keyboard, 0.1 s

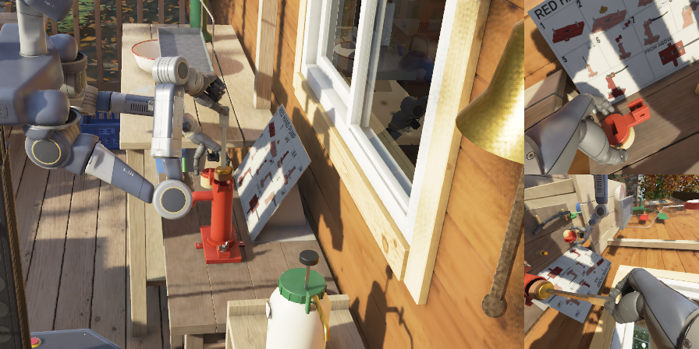R -56 714 1705, 73 67 12, -17 0 99, 0, tips 17 43 123, 17 51 124, 7 45 63, -10 43 56, -22 42 51. L -104 1085 2065, 4 98 -21, -98 0 -17, 74, tips 15 -3 124, 23 -91 125, 6 -92 125, -10 -40 66, -21 -39 59. Base. Camera 1132, 3 47 88, 100 -6 0

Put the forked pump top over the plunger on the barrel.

R> f3 w2 q2 L> x10
